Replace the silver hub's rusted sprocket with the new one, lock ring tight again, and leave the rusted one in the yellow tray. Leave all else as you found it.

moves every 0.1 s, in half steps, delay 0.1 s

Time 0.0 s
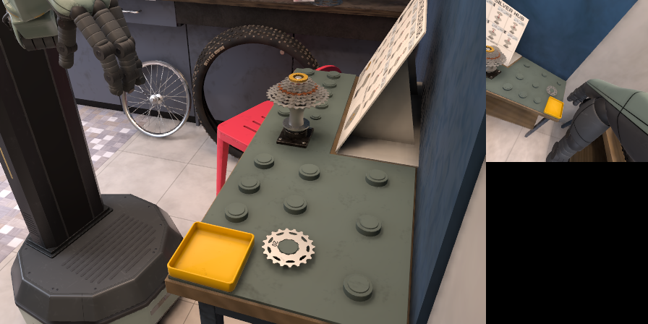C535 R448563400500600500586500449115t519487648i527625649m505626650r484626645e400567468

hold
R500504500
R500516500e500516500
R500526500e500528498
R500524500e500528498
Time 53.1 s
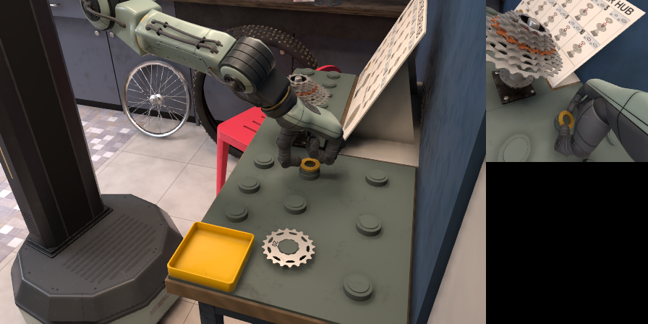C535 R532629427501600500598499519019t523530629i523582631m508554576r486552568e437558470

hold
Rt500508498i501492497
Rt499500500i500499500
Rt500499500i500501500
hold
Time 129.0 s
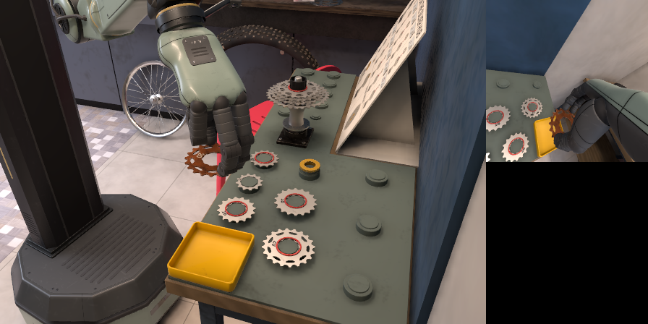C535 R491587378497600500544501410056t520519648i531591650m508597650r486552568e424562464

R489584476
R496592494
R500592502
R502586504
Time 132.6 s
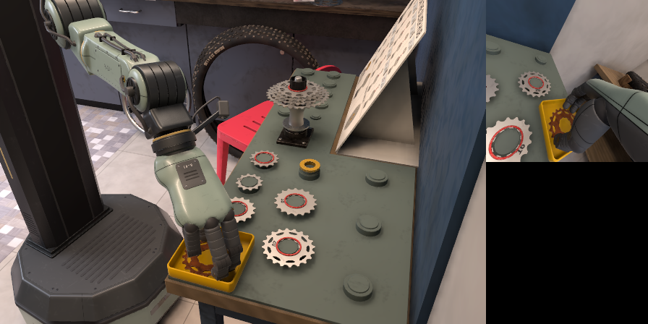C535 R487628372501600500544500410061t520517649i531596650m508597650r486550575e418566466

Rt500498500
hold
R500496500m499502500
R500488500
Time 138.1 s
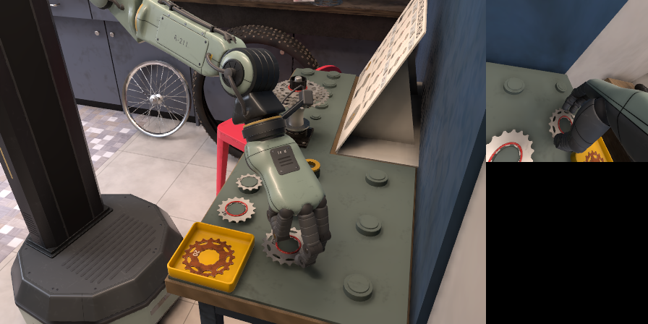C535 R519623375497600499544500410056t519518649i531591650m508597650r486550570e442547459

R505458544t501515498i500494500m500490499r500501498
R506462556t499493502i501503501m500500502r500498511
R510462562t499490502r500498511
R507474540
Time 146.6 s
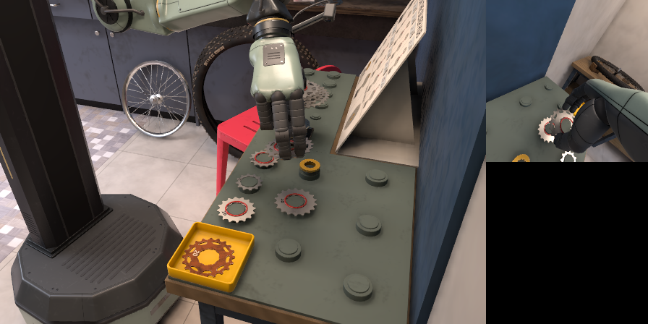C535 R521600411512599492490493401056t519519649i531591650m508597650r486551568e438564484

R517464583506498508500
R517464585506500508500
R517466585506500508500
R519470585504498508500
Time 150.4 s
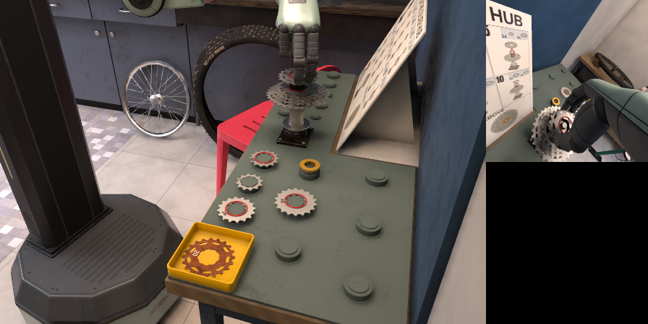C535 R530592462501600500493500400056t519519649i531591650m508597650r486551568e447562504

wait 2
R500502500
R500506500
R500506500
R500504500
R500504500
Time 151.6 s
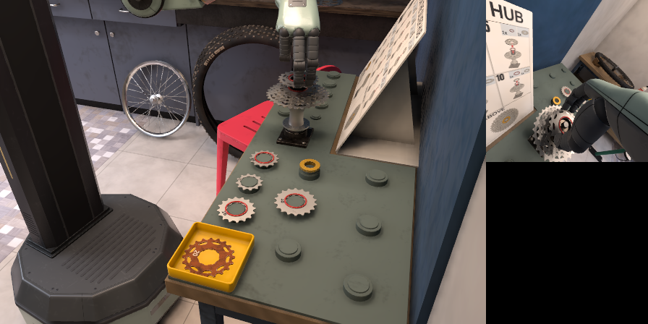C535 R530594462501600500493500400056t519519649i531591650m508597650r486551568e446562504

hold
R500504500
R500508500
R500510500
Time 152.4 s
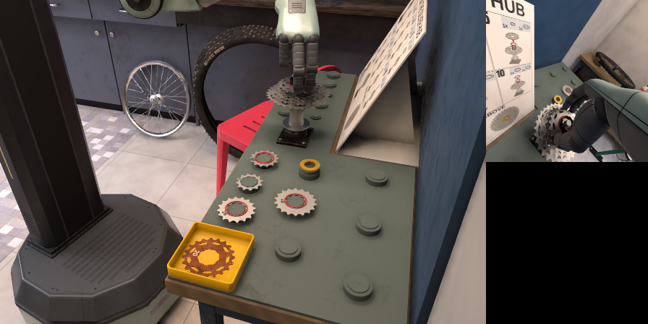C535 R530597462501600500493500400056t519519649i531591650m508597650r486551568e446563504

R500506500
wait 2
R500502500t501511499i499496499m500494499
Rt501503500i500502500m500498500r500498505
Rt501494500i500508500m500503500r500499506
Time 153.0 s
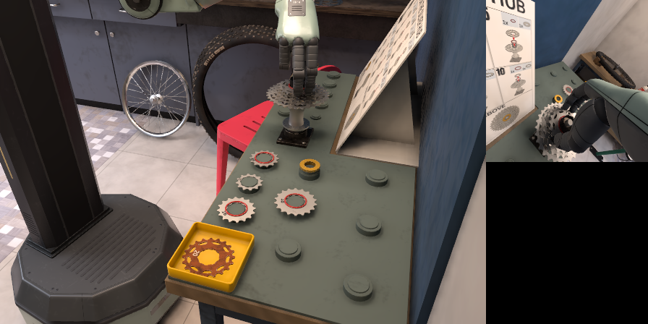C535 R530598462501600500493500400056t519519649i531591650m508597650r486551568e445563504

Rt500491500i500510500m500505500r500497509
Rt500490500i500509500m500505500r500498508
Rt500492500i500504500r500499506
hold
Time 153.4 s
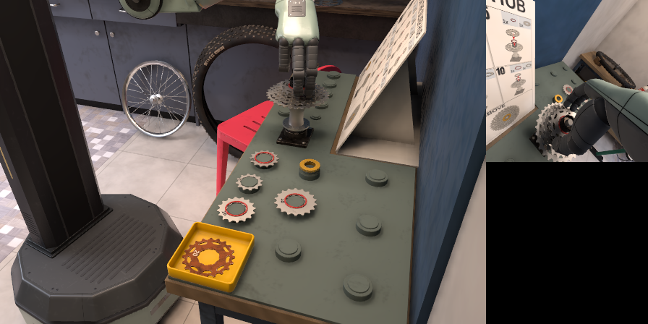C535 R530598462501600500493500400073t519510649i531602650m508602650r486548579e445563504

Rt501500500
R500490500t500502500
R500476500
R500462500
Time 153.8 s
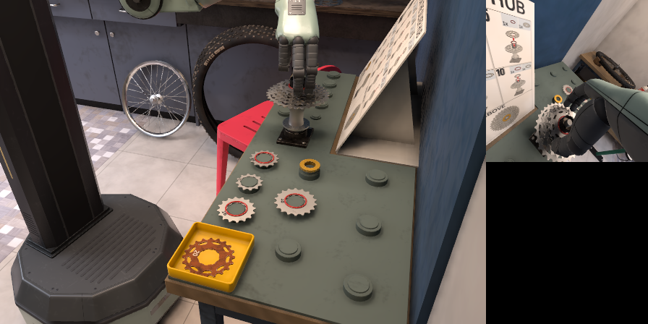C535 R530597462501600500493500400074t520509649i531602650m508602650r486548580e445563504

R500452500
R498452492500496500500
R497462478500492500500
R495478454500484502500
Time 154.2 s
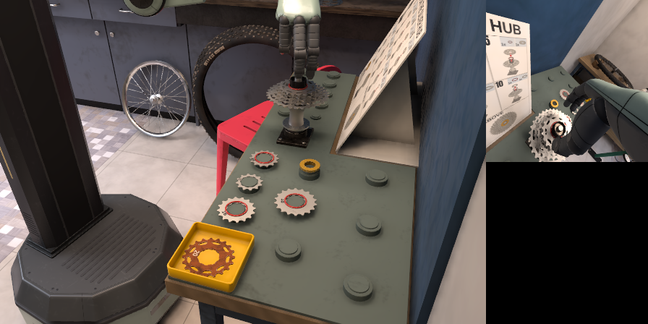C535 R530587461501600500495500400073t520510649i531602650m508602650r486548580e447561504

R494492430500474502500
R491500414500468502500
R489500408500466500500
R489500406500464500500
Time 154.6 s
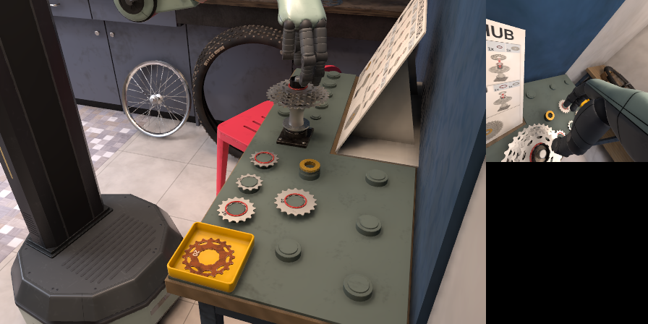C535 R528585444499600500516500401073t520510649i531602650m508603650r486548580e445562497

R489500406500464500500
R491500404500464500500
R491500404498464500500
R491504412498466500500
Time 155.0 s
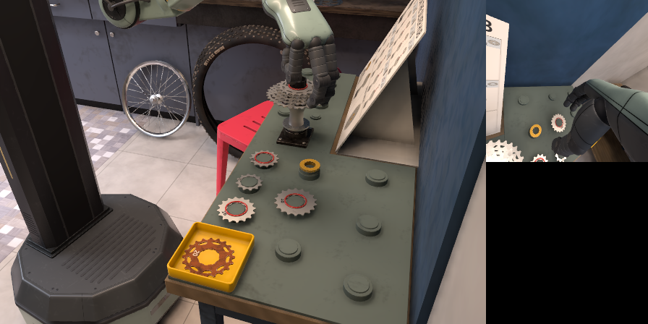C535 R526585423498600500543501410073t520510649i531602650m508603650r486548580e441562486

R490512424500466500500
R492528438500470500500
R494550448498482498500
R497574462498492498500
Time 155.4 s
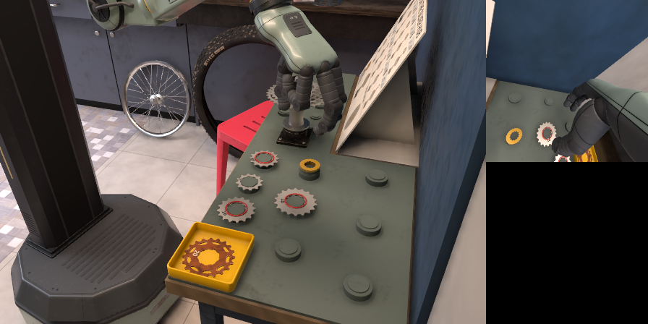C535 R524590407497600499563501422073t519510649i531602650m508603650r486548580e438560476

R499596482
R500602496m500499500
R500600500
R500582502
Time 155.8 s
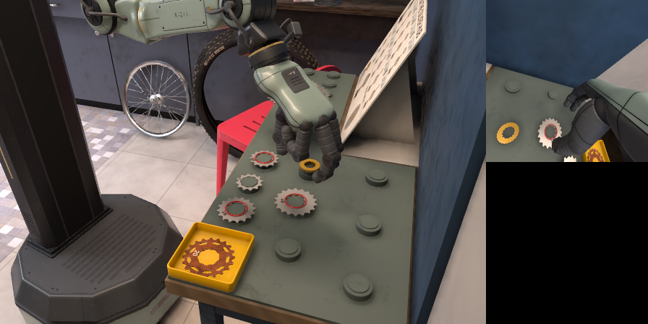C535 R524610403497600499564501424073t519510649i531602650m508602650r486548580e435562475

R498560502
R500534502
R500514502
R500504502
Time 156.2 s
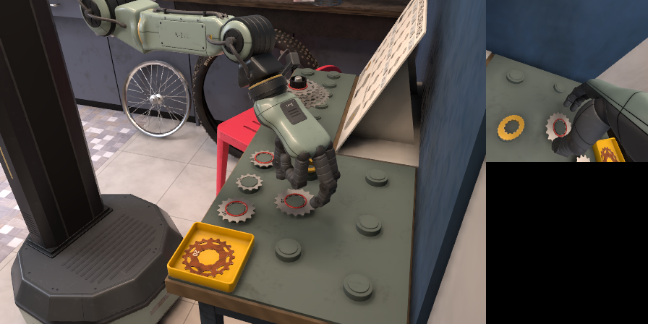C535 R524621403497600499564501423073t519510649i531602650m508602650r486548580e434563475

hold
hold
hold
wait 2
R500512502t500503500i500497500m500496500
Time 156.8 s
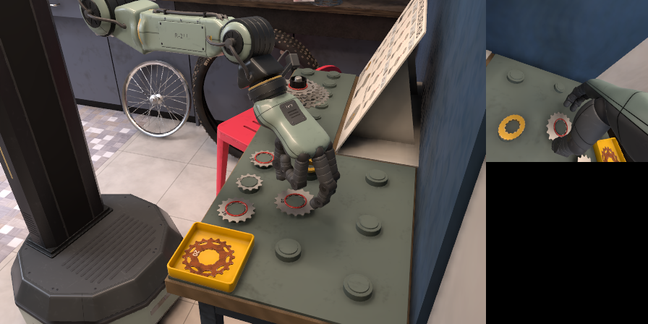C535 R524621403498600499564501423073t519510649i531602650m508602650r486548580e434563475

R500524502t500504500i500498500m500498500
R500526500t501516499i500493500m500493499r500500497
R500520500t500502500i500498500m500498500r501500500
R500510500t500505500i500497500m500496500r501500500
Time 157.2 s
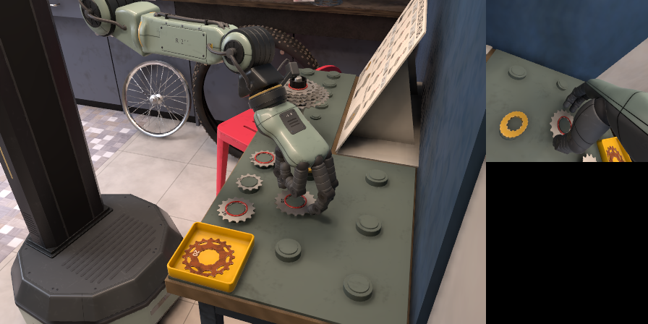C535 R524626403497600499564501423059t520519648i531597650m508597649r486548579e434563475

Rt499495500i500501500m500501500r500500501
Rt499495500m500501500
Rt499494500
hold
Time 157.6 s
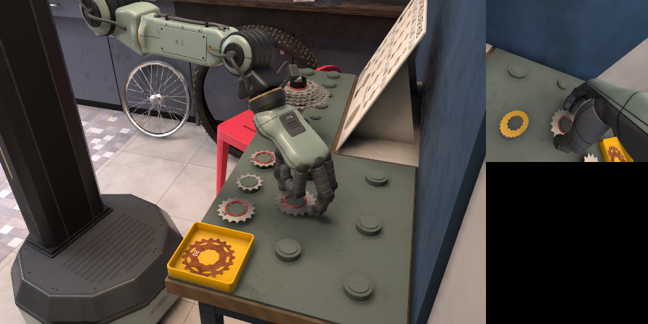C535 R524626403497600499564501423062t519516648i531597650m508597650r487548579e434563475

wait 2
Rt500501500i500496500m500496500
Ri500493500m500493500
Ri500490500m500490500
Rt501505500i500500499m500499500
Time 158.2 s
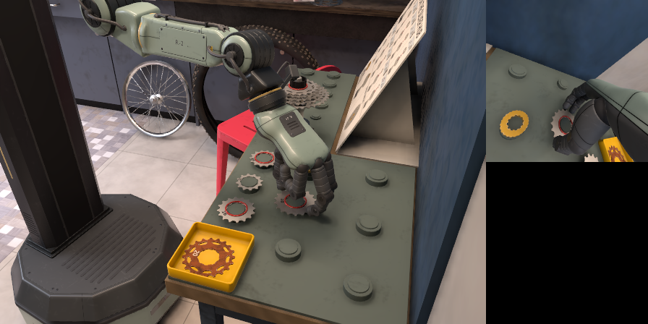C535 R524627403498600499564501423061t519514648i531594650m508594650r487548579e434563475

Rt501511499i500499499m500498499r500500498
Rt501512500m500498499r500500496
Rt500510499i500497500m500496499
Rt500508499i500497500r500500496
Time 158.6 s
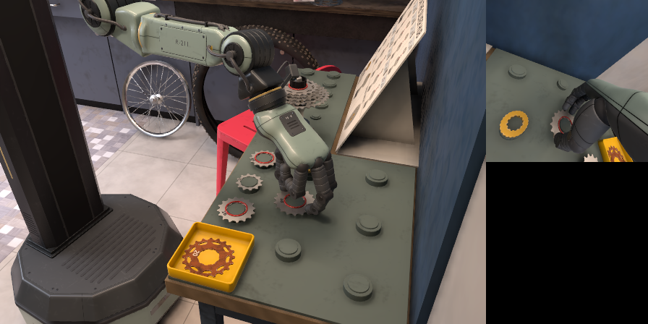C535 R524626403498600499564500423052t520520648i531591649m508592649r487548577e434563475

Rt500509499m500495499r500500497
Rt501510499i500498500m500494499r500500497
Rt501511499r500501497
Rt501512499i499498500m500493499r500501497
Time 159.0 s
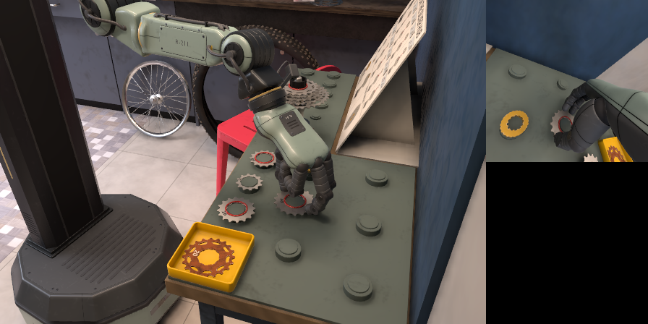C535 R524626403498600499564500423050t519521648i531588649m508593650r487548573e434563476

Rt501513498i499498500r500501497
hold
Rr500501498
hold
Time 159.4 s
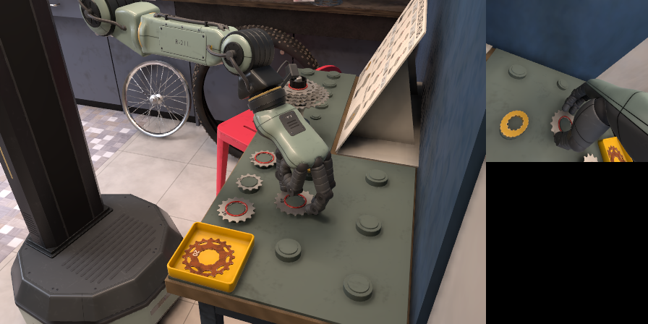C535 R524626403498600498564500423049t520522649i530587649m508593650r487550568e434563476

hold
Rr500501499
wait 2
R500494500
R500480502
R504462508500502500500
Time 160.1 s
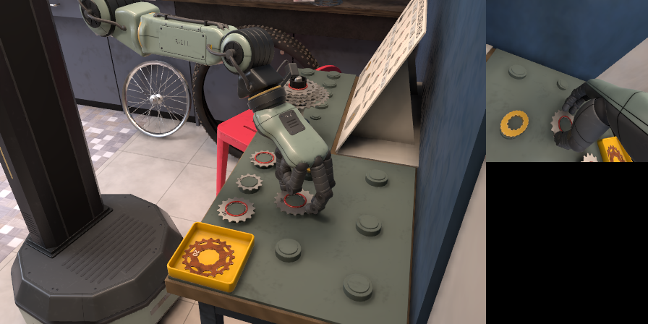C535 R524625403497600499564501423049t520522649i530588650m508594650r487551568e434563476

R503448522500504500500
R505436538500506500500
R504430550500506500500
R506428556500508500500
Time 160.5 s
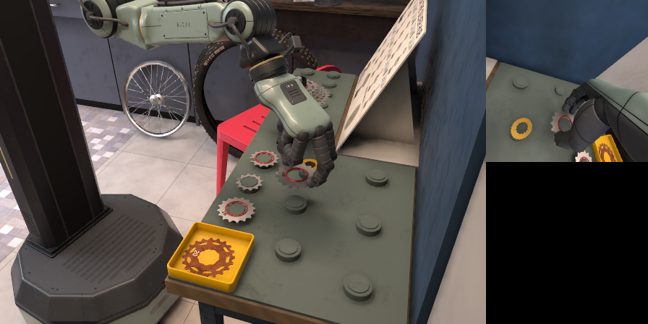C535 R525611411498600498561500421049t520522649i530588650m508594650r487551568e433565480

R506428556502508502500
R506428558502508502500
R506432562500508502500
R508442570500510502500
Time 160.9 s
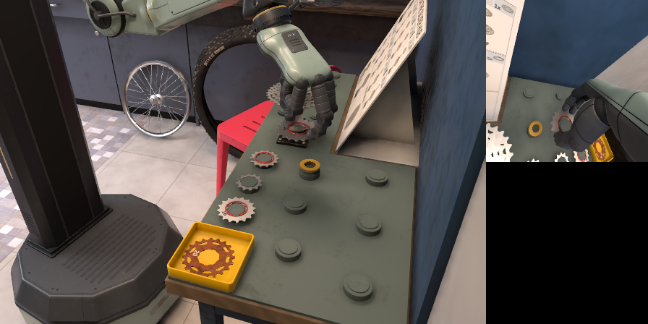C535 R526597423498600499556500417049t520522649i530588650m508594650r487551568e434566484

R510454576502510502500
R509468584502508502500
R509480588500508502500
R509490590500508502500
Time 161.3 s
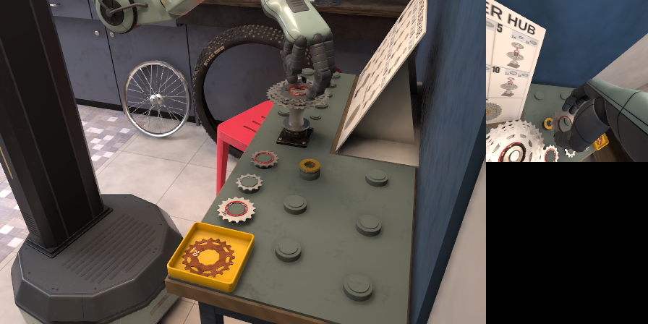C535 R528588440498600499551500414049t520522649i530588650m508594650r487551568e437567492

R511496590502508500500
R509504580502508500500
R506510564500506502500
R505518538
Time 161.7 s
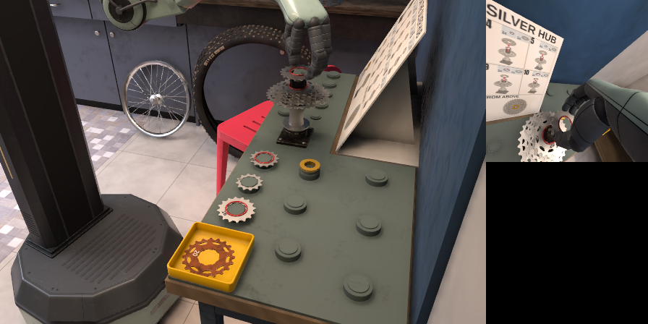C535 R530588459498600499545500411049t520522649i530588650m508594650r487551568e438568500

R501524518
R500518506502500500500
hold
hold
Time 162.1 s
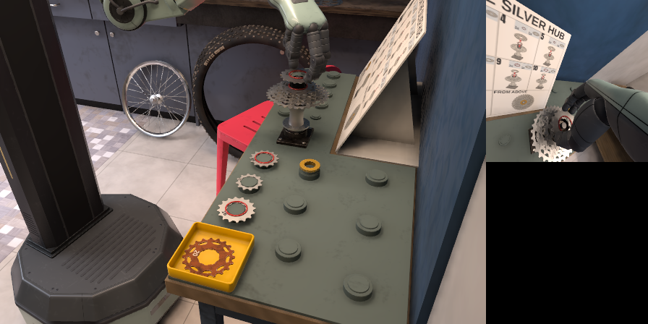C535 R530592463497600499544500410049t520522649i530588650m508594650r487551568e437569503

hold
R500500500
R500504500498500500500
R498506500
R500506502
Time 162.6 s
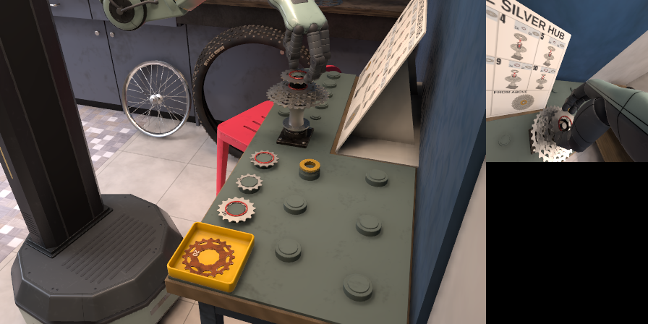C535 R530592463497600499544500410049t520522649i530588650m508594650r487551568e436569503

R500504500
R500504500
hold
R500502500
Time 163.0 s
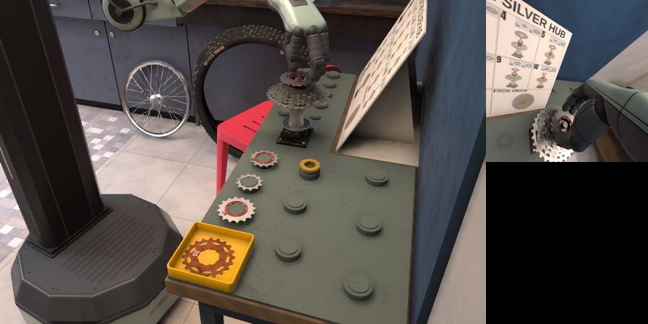C535 R530593463497600498544500410049t520522649i530588650m508594650r487551568e436569503

hold
R498502500
hold
hold
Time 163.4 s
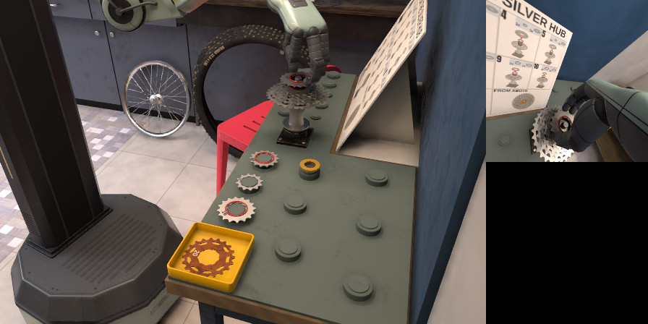C535 R530594463497600498544500410049t520522649i530588650m508594650r487551568e436570503

R500504500
R500508500
R500510500
R500510500
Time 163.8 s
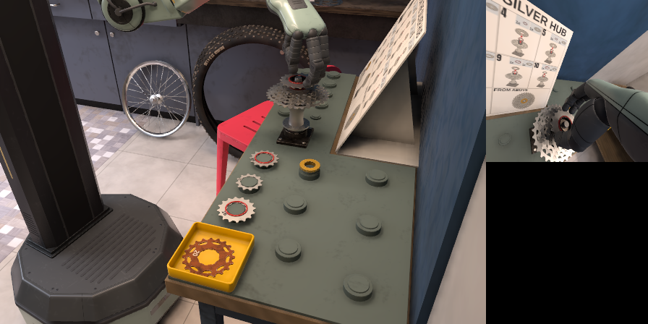C535 R530595463497600498544500410049t520522649i530588650m508594650r487551568e435570504

R500510500
R500508500
hold
hold
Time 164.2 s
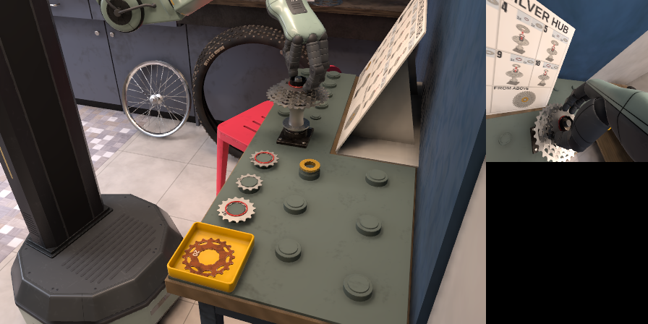C535 R530597463497600498544500410049t520522649i530588650m508594650r487551568e435570504

hold
Rt500507499i500501500m500495498r500499502
Rt500499500i500506500m500500499r500497507
Rt500493500i501510500m500504499r500497509
Rt500491500i501509500m500504500r500499507
Rt500491500r500500506
